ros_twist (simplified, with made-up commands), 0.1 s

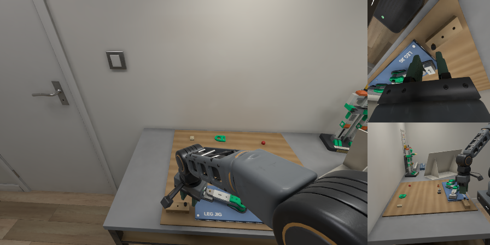R 352 172 88, 0 -1 -100, 49 87 -1, 32. Base. Camera 28 173 622, 82 6 -57, 7 -100 0

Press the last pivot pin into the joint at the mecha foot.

twist: {linear: {x: -0.008, y: 0.044, z: -0.040}, angular: {x: 0.00, y: 0.00, z: 0.00}}
gripper: {position: 0.032}
cmd_vel: {linear: {x: 0.000, y: 0.000}, angular: {z: 0.00}}
